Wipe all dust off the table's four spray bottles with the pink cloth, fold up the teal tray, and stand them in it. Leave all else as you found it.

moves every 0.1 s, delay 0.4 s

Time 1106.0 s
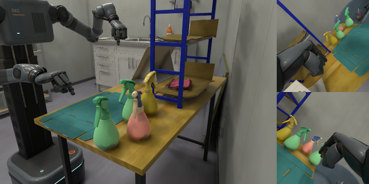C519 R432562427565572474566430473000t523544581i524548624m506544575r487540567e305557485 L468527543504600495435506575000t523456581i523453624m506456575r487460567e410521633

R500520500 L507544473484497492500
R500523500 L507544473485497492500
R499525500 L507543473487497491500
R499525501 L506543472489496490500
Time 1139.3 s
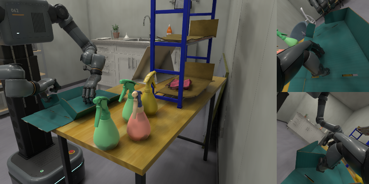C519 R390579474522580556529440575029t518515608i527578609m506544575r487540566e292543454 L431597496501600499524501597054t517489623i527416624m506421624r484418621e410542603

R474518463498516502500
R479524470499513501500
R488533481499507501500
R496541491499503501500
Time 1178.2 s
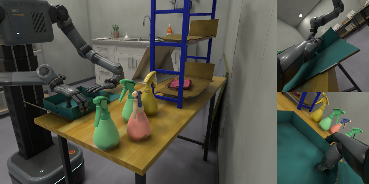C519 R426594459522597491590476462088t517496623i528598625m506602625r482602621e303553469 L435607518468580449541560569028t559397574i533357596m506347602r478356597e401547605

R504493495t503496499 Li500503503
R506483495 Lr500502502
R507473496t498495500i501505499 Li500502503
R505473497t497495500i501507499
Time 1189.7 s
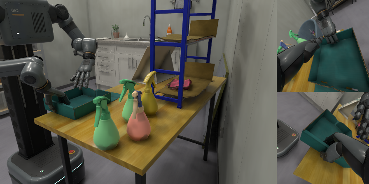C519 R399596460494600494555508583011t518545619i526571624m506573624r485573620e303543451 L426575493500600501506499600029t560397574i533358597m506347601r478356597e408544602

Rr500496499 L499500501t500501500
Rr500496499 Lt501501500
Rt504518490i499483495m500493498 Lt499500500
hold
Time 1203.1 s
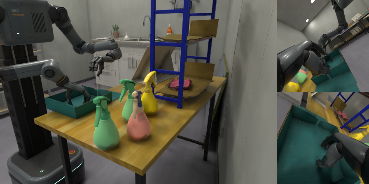C519 R420597481501600500589499545052t517511623i527580625m506580624r484581621e310551465 L432567535470576443536565567052t517488623i527419624m506419624r484418621e387542627

hold
hold
R498517498t499504500i500502501 L505512517498499502500
Rt499504500 L507523534495499503500
Ri500503501m500503501 L507530536495499503500
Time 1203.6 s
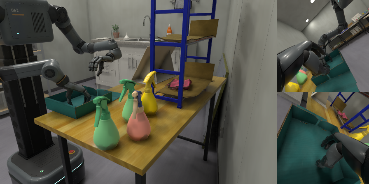C519 R420597481501600500589499545053t517511623i527580624m506580624r484581621e310551465 L431567536470576443536565567052t517488623i527419624m506419624r484418621e387542627

L507533527496499502500
Rm500503501 L505538515498500502500
Rt499505500 L504542506
L503544501
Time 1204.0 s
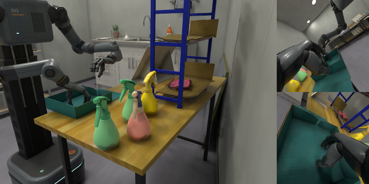C519 R420597481501600500589500545052t517511624i527580625m506580624r484581621e311551465 L432572543469574440535568565052t517488623i527419624m506419624r484418621e384542628

Ri500504500 L502540499
Rm500503501 L499527492
L496512484
L493503481
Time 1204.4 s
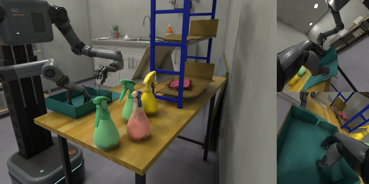C519 R420597481501600500589499545052t517512624i527580625m506581624r484581621e310551465 L434589551467570436533572562052t517488623i527419624m506419624r484418621e385545623

Rt499506500 L492499482
Ri500504500m500503501 L495492489
L500483494e496496509
L501476496t500499500
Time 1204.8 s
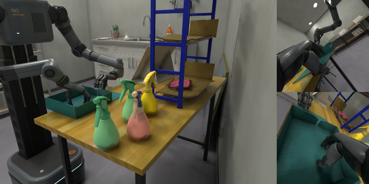C519 R420597481501600500589500545052t517512624i527580625m506581624r484581621e310551465 L433599548467570437533571562052t517488623i527419624m506419624r484418621e386547620

L500473495
L498470492
L496470489
Ri500504501 L494471484t500498500
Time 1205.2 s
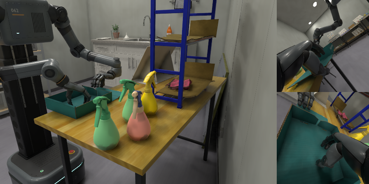C519 R420597481501600499589500545052t517512624i527581625m506581624r484581621e310551465 L430595543468571437533571562053t517489623i527419624m506419624r484418621e384547621

L491473481t500496500
Rt499507499 L489476477
Ri500505500 L488480475
L488485475t500495500
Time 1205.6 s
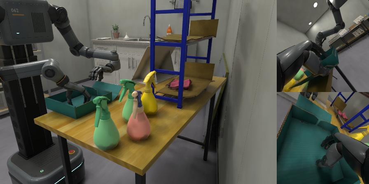C519 R420597481501600499589500545052t517512624i527581624m506581624r484581621e310551465 L428580540468571437533571563054t517490624i527419624m506419624r484418621e380545625

L488490477
L490494479t500495500
L492497482t500495500
L496499488
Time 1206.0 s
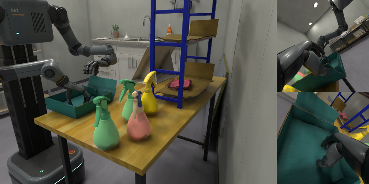C519 R420597481501600500589499545053t517512623i527581625m506581624r484581621e310551465 L422570531467571437533571563054t517489624i527419624m506419624r484418621e378545625

Rt499507500
Rm500503502
hold
Rt498507501m500502502
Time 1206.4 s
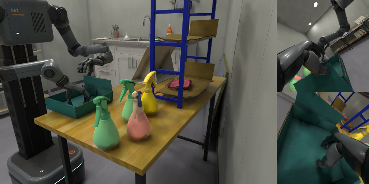C519 R420597481501600500589499545053t517512623i527581625m506582624r484581621e310551465 L417567523467571437533571562051t516487624i527419624m506419624r484418621e378546623

Lt501498499
hold
Rt498508500 Lt501499499
Rt500506499i500499500m500501500 L503502497t501499500
Rt500509499i500496500m500499500 L504502496
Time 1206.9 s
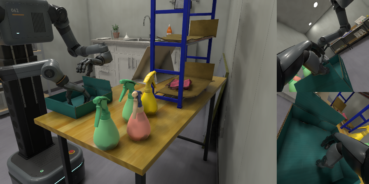C519 R420597481501600499589499545054t517512624i527584625m506581625r484581621e310551465 L417567523467570437533571562050t516486624i527419624m506419624r484418621e378546623

Rt501513499i499493500m500497500 Lt500500501
Rt501514499m500497500 L503502498
hold
Rt501513499m500498500
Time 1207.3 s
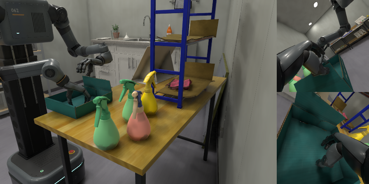C519 R420597481501600499590500545055t517512624i527585625m506581625r484581621e310551465 L417567523467570437533571562051t517486623i527419624m506419624r484418621e378546623

Rt500512499i500495500 L503502500t499500500
Rt500511499m500499500 L512506513t499501500
Rt500510499 L522511529
Rt500509500i500496500 L525515535
L524516534
